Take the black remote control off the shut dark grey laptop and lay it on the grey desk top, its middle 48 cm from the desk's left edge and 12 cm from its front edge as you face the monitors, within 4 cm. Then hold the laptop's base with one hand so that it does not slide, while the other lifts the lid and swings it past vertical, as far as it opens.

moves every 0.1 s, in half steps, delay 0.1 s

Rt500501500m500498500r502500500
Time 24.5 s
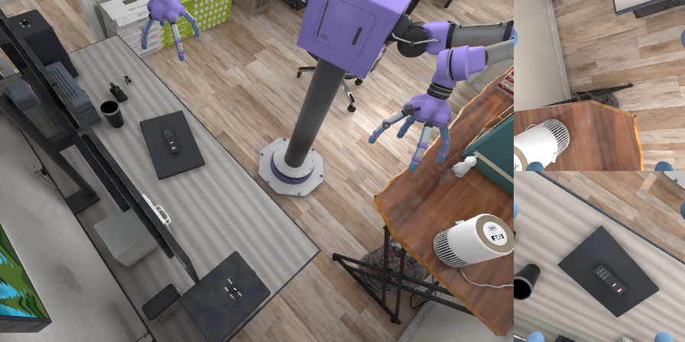C561 R435698506500600500547500412195t500390679i609500679m500609679r391500679 L641682379490590458405504530195t500610679i610500679m500390679r390500679

Rt500500499m500499499r508500502
Rm500499499r518500505
Rt500501499m500497500r518500505
Rt500502500m500495500r518500504
Rt500504500m500495500r518500503
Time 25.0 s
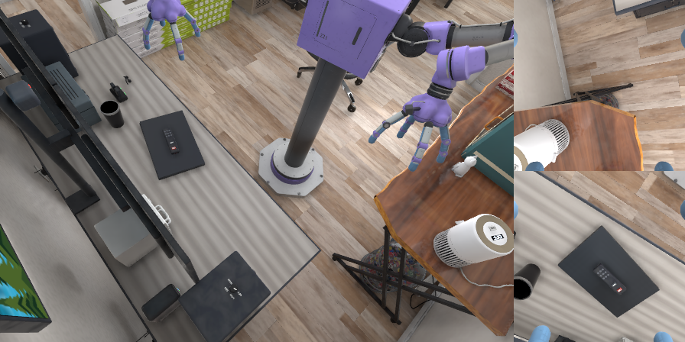C561 R435698506500600500547500412195t500391678i609500679m500607678r405500683 L641682379490590458405504530195t500610679i610500679m500390679r390500679

Rt500505500m500495500r518500502
Rt500505500m500494500r518500501
Rt500507501m500494500r518500500
Rt500508501m500495500r518500499
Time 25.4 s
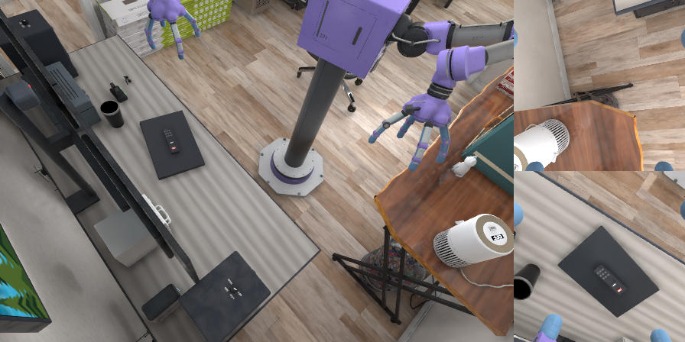C561 R435698506500600500547500412184t500397678i609500679m500600679r426500686 L641682379490590458405504530195t500610679i610500679m500390679r390500679

Rm500497500r518500498
Rt500504500r518500498
Rr518500497
Rr517500496
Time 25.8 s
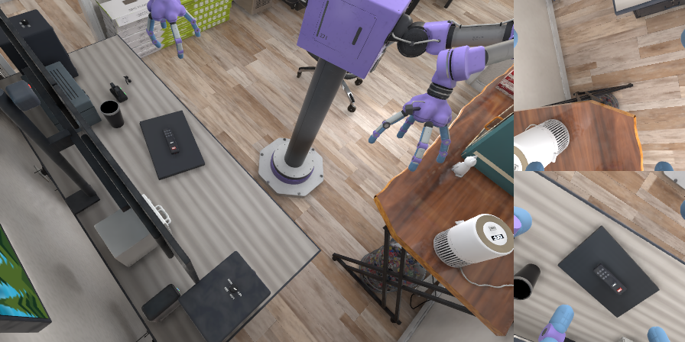C561 R435698506500600500547500412171t500405679i609500679m500595679r447500684 L641682379490590458405504530195t500610679i610500679m500390679r390500679

R490516496494508496500r517500495 L498506504504494504500
R476540488486520488500r517500494 L494514508510482512500
R462564484478530480500r516500493 L490524512516472520500
R454580480472538478500r516500493 L488532512520466524500
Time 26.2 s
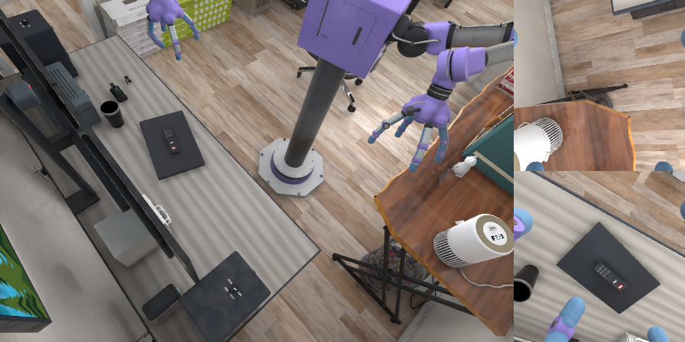C561 R433702505504600495540494409170t500405679i609500679m500595679r467500679 L640683380489591460403499524195t500610679i610500679m500390679r390500679

R450586478468544478500r515500492 L484540510524462526500
R446588482466544478500t500499500r515500491 L482546508526460524500
R450588484466544478500r514500491 L480550504526460522500
R456586486466544478500t500499500r514500490 L480552500526460522500
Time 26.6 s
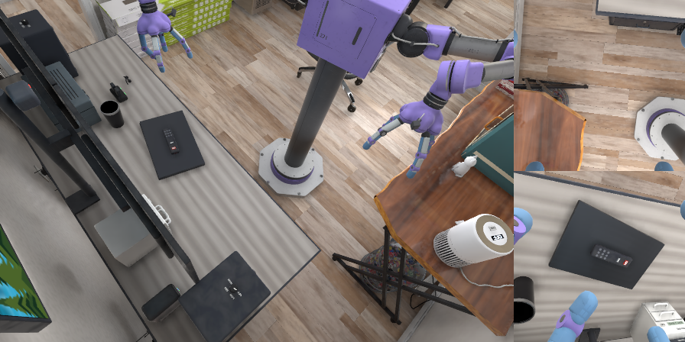C561 R423719500516594471509469405170t500405679i609500679m500595679r486500670 L636692382481594472402479495195t500610679i610500679m500390679r390500679

R462580492466542480500t500499500r513500490 L480548500526462522500
R470570494468538482500r513500489 L480544500524466520500
R476564494468536482500r512500488 L480544500522468518500
R478566496468538480500r511500488 L476546500524464518500
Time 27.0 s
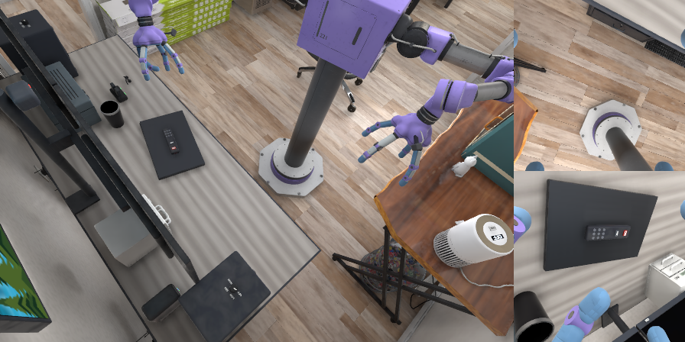C561 R416735497518581444475449418172t500404679i609500679m500595679r502500658 L632702382472595483413468463195t500610679i610500679m500390679r390500679

R478570498466540478500r510500488 L472546498526462518500
R482564496466540480500r510500487 L472542498526464516500
R484558496470538484500r509500487 L474536496524466514500
R484556496472542484500r508500487 L472536494524464514500
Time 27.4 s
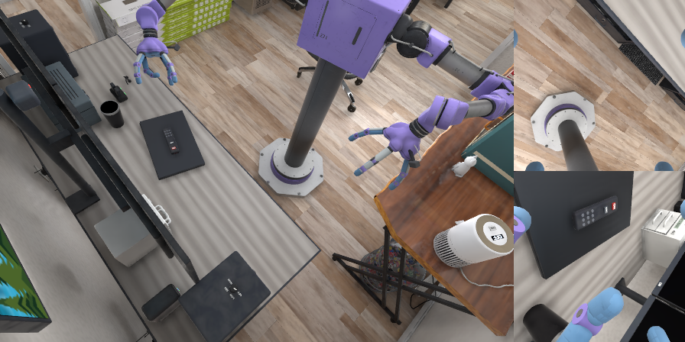C561 R411749496510563423445439443172t500404679i609500679m500595679r515500644 L626712382463592492431467435195t500610679i610500679m500390679r390500679

R482558496472546484500r508500486 L470536496526462514500
R482558492474550484500r507500486 L466534494528460516500
R482552486476552484500r505500488 L464534492530460516500
R484544482480554486500r502500491 L464530492530460514500
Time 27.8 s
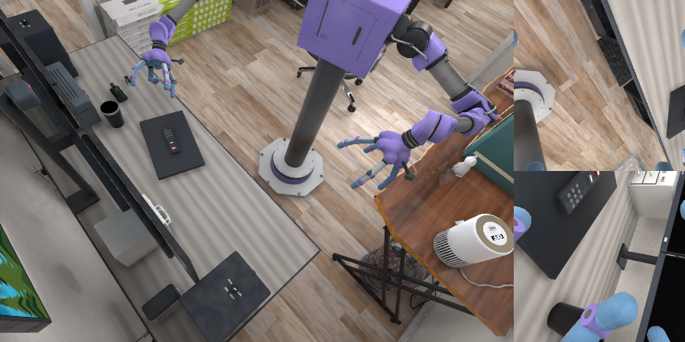C561 R407760495490547412424439476172t500404679i609500679m500595679r524500627 L619719381453588498457475413195t500610679i610500679m500390679r390500679

R488534476484552488500r500500493 L462528490530460514500
R492524474488548488500r500500494 L462526488530460514500
R494514472490544488500r499500495 L462522488532460514500
R496506472492542488500 L458520486532460512500
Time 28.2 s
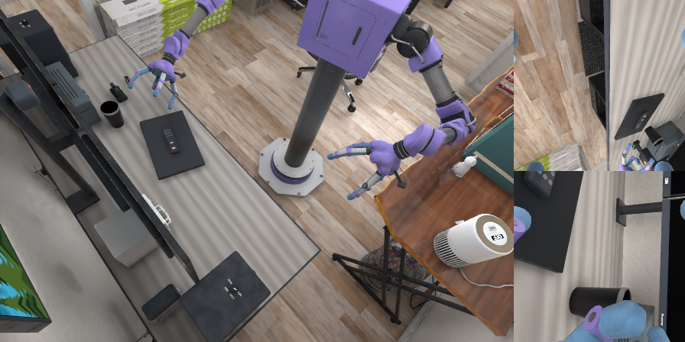C561 R403767491462539416416447513172t500404679i609500679m500595679r526500617 L610725379444583503487494401195t500610679i610500679m500390679r390500679

R500498470492542490500r500500498 L458518484532460512500
R506494472494540488500 L458518484532460512500
R512488474494538488500 L458518482534460512500
R516488474496536486500 L456516482534462510500
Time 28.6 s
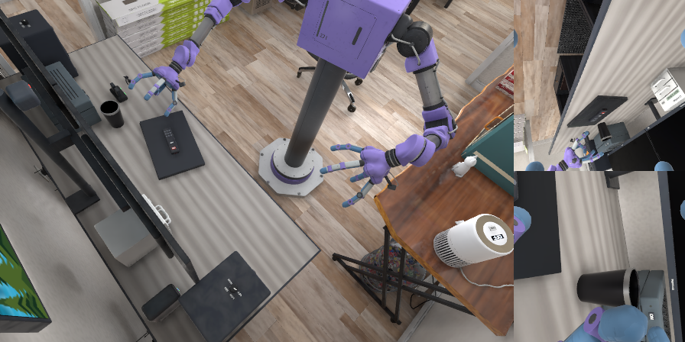C561 R402768486442539428420456541172t500404679i609500679m500595679r526500614 L601729376435576504516519403195t500610679i610500679m500390679r390500679

R520490474498536484500 L456514482534462510500
R528496472498532480500 L454514482534460510500
R538504466500530474500 L452516482534460510500
R544514458500526468500 L450516482534462510500
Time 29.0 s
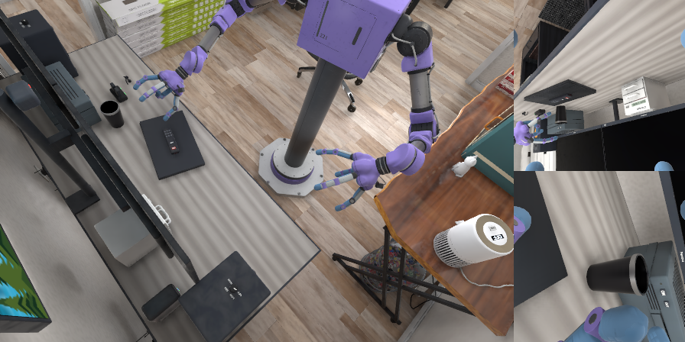C561 R406767481430545444429467562172t500404679i609500679m500595679r526500613 L591732372428570504540545420195t500610679i610500679m500390679r390500679

R548520446502522464500 L450516482534462510500
R546526438502522462500 L450516480534460510500
R542528432502522460500 L450516482534460510500
R538528428502526460500 L450516482534462510500
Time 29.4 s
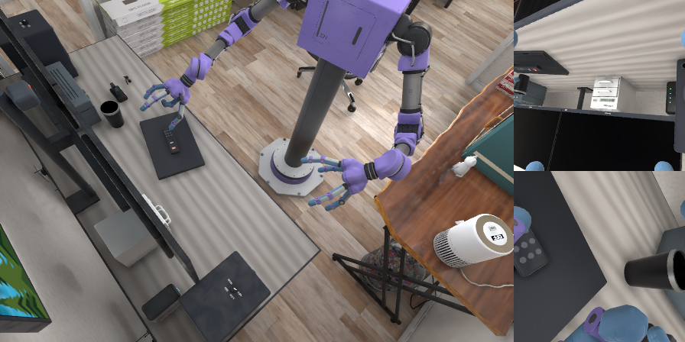C561 R416772471435563457435484574172t500404679i610500679m500595679r526500613 L580735368423564500555566450195t500610679i610500679m500390679r390500679

R534526424504530460500 L450516482534462508500
R534526424506530464500 L454516482532466508500
R534530430508528470500 L460512484528470508500
R528536448508522480500 L466510486524474506500
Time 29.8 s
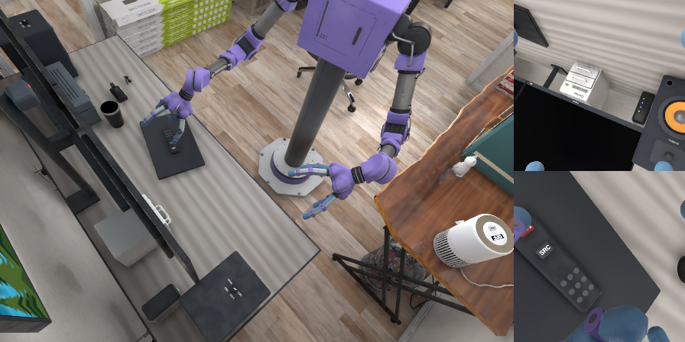C561 R424778456448580470449499586172t500404679i610500679m500595679r526500613 L570739364420559494560579485195t500610679i610500679m500390679r390500679

R516540466506514488500 L472508488520478506500
R506532484 L480506494514484504500
R502514496
R500502500500500500500
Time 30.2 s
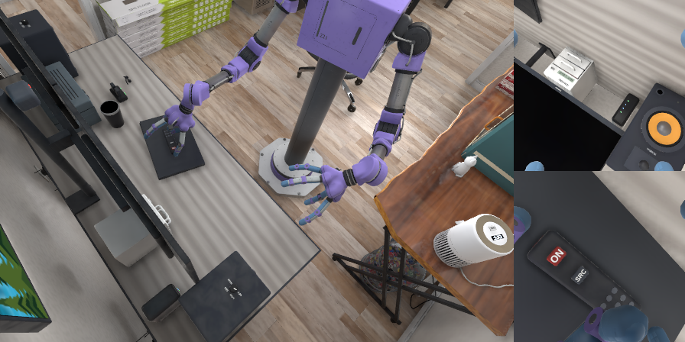C561 R428786448455587479459500591172t500404679i610500679m500595679r526500613 L563741361419557490557582507195t500610679i610500679m500390679r390500679

hold
hold
R500502502
R502506504500502500500
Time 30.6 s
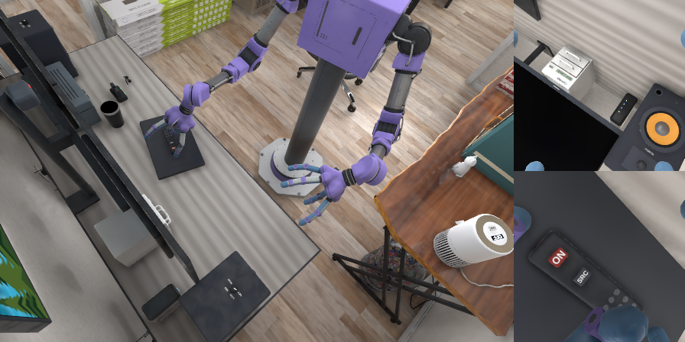C561 R428787448455587479459500591172t500404679i610500679m500595679r526500613 L563741361419557490557582507195t500610679i610500679m500390679r390500679

R504508502
R504508502
R502508502
R500510500
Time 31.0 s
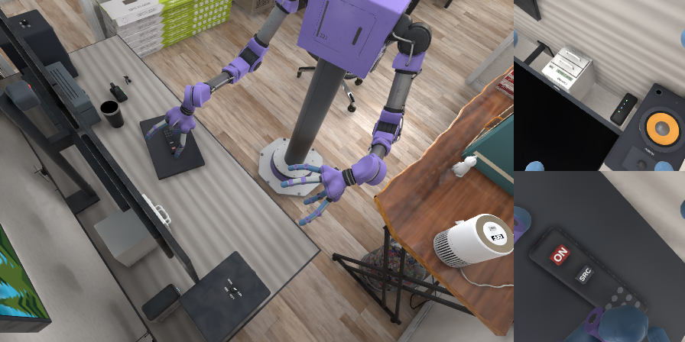C561 R429788448455587480460500591172t500404679i610500679m500595679r526500613 L563741361419557490557582507195t500610679i610500679m500390679r390500679

R500512500
R500512500
R500510500
R500510500
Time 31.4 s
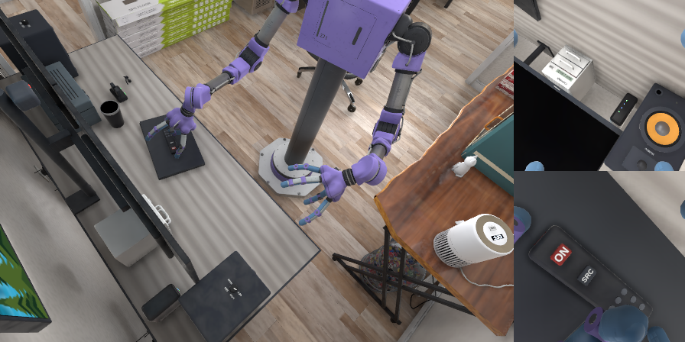C561 R429791448455587480460500591172t500404679i610500679m500595679r526500613 L563741361419557490557582507195t500610679i610500679m500390679r390500679

R502510500
R502510500
R500510500
R500500500m498498501
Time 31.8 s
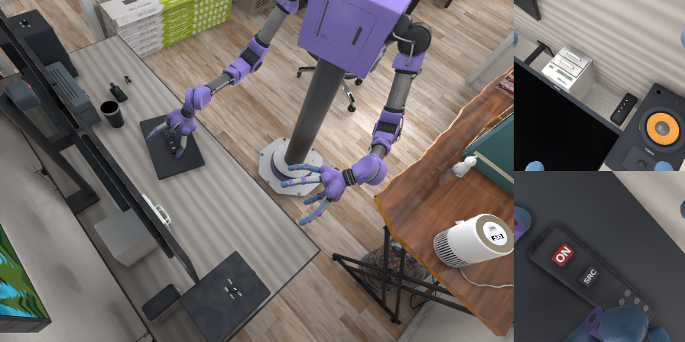C561 R429792448454587480460500592172t500404679i610500679m501596678r526500613 L563741361419557490557582507195t500610679i610500679m500390679r390500679

Rt500496500m496497501
Rm495497502
Rt500499500
Rt500502500m496497501
R500502500t500503500
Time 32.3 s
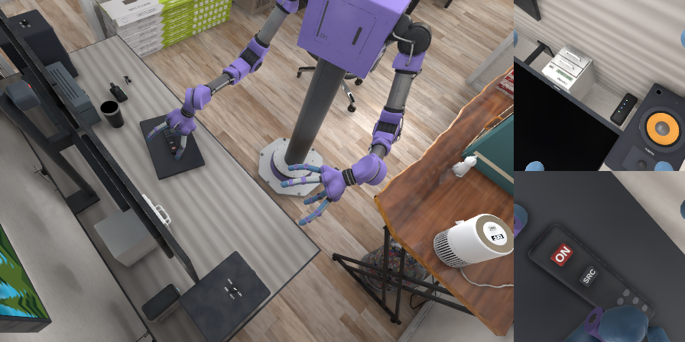C561 R429791448454587480459499591174t500401679i610500679m499594680r526500613 L563741361419557490557582507195t500610679i610500679m500390679r390500679

Rm497498499
R500498500t500501500m498498498
R502494500m499500498
R500494500m501502498
R500498500500502500500m502502500
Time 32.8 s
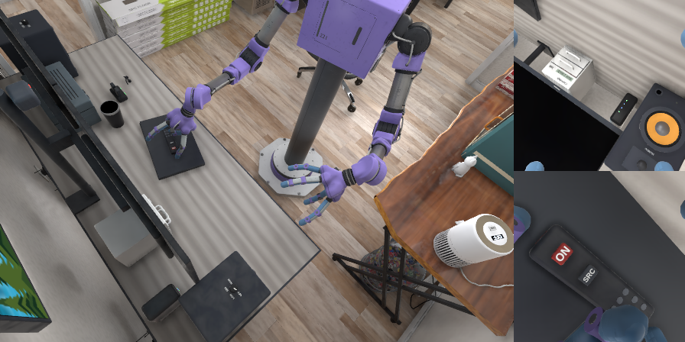C561 R429791448454587480459500591170t500403679i610500679m498593678r526500613 L563741361419557490557582507195t500610679i610500679m500390679r390500679

hold
hold
Rt500515500m501483502
Rm501482502
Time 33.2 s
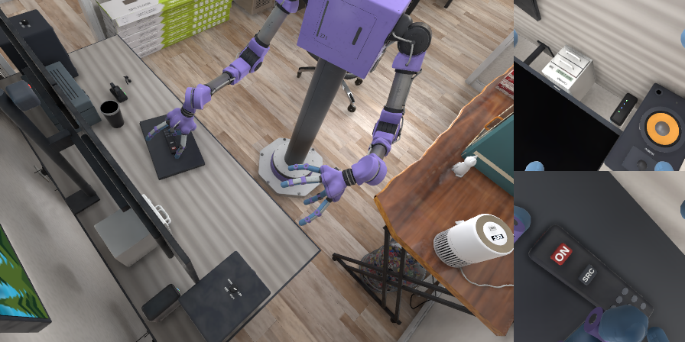C561 R429791448454587480460500592171t500403679i610500679m499594678r526500613 L563741361419557490557582507195t500610679i610500679m500390679r390500679

Rt500512500m500482502
Rm500482500
Rt500505500m500482500
Rt500507500
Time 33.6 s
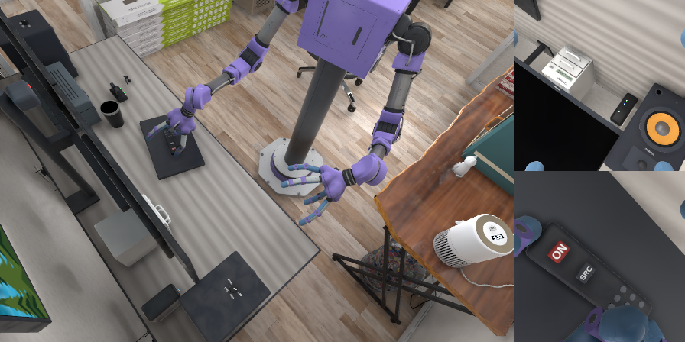C561 R429791448454587480460500592145t500414679i610500679m500579680r526500613 L563741361419557490557582507195t500610679i610500679m500390679r390500679

Rt500511500
Rt500514501
Rt500516501
Rt500518501
hold
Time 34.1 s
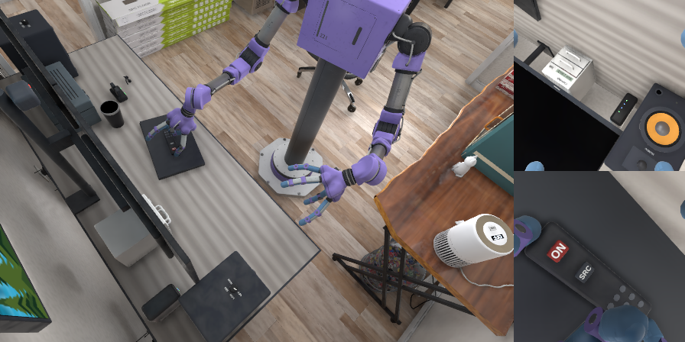C561 R429791448454587480460500592144t500415679i610500679m500579680r526500613 L563741361419557490557582507195t500610679i610500679m500390679r390500679

hold
R500482500
R502464496500496500500
R516452482500486500500
